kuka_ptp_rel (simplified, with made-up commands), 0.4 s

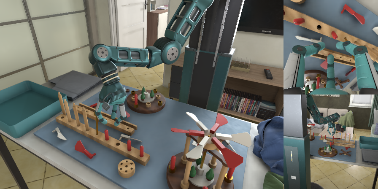R joints 34 25 76 35 -111 71, 471 -200 119, 7 -10 -99, -12 -99 9, 33, tips 0 -25 153, 21 12 153, -21 12 153. Torso joints 777. Base. Camera 892 179 566, -74 -43 -52, -51 86 1

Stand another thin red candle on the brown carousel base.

PTP_REL {A1 -0.53, A2 11.22, A3 -22.95, A4 -1.12, A5 2.22, A6 -7.77}
GRIP(32.5)
